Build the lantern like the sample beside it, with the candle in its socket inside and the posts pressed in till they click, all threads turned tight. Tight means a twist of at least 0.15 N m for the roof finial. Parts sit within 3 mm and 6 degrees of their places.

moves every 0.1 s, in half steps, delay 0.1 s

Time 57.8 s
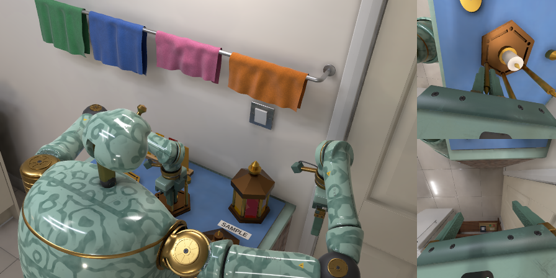C537 R584715451500600500534500594110e574685383 L480763508500600500560500580011e416699541

hold
L500494500502500501517
hold
hold
hold
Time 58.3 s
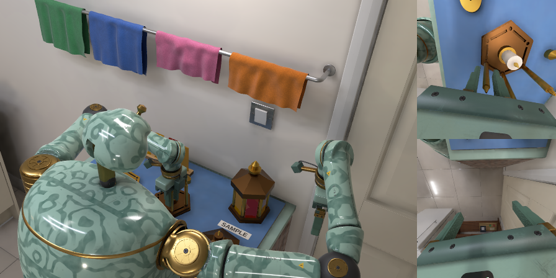C537 R584715450500600500534500594110e574685383 L480763508500600500560500580028e416698541

L498496499
L498474499
L498446499
L493418500
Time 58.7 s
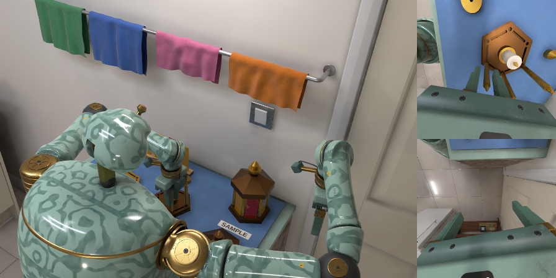C537 R584715451500600500534500594110e574685383 L480761508499600500560500580028e416697541

L481406504
L447430516500498500500
L416462527
L398484534497496501500
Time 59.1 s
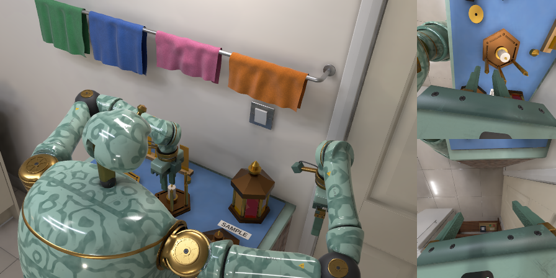C537 R584715450500600500534500594110e574685383 L475744510500600501559499580028e410684542

L392494536
L391498533499496502500
L391498533
L392498536502496501500
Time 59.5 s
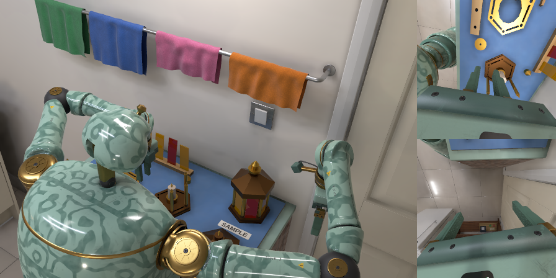C537 R584715450500600500534500594110e574685383 L454742517500600500557500582028e385684542

L392498536
L390498535499496502500
L390498535
L392498536501496503500
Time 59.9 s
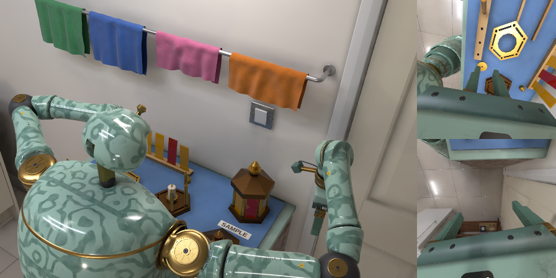C537 R584715450500600500534500594110e574685383 L431741525501600500555500583028e359688534

L395500535
L400504531499498502500
L412510527499498502500
L446516518
